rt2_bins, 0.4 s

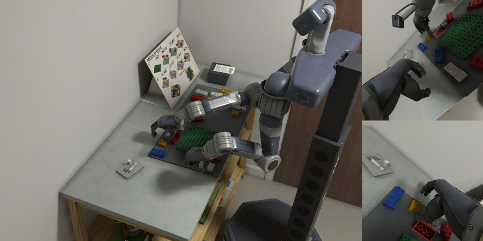R 543 298 58, 17 5 -98, 95 27 18, 58, tips 15 11 124, 24 83 125, 6 83 125, -10 40 66, -21 39 59. L 292 396 81, 0 0 -100, -100 -1 0, 40, tips 15 -19 124, 24 -74 125, 6 -74 125, -10 -40 66, -21 -39 59. Base. Camera -300 1441 1269, 43 -66 -62, -83 -56 3

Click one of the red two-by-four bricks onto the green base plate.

0 125 124 141 120 107 169 66 128 128 128 128 128 128 128 128 128 128 128 128 128 128 128 128 128 128 128 128 128 150 128 128 128 128 128 128 128 128 128 128 128 128 128 128 128 128 128 128
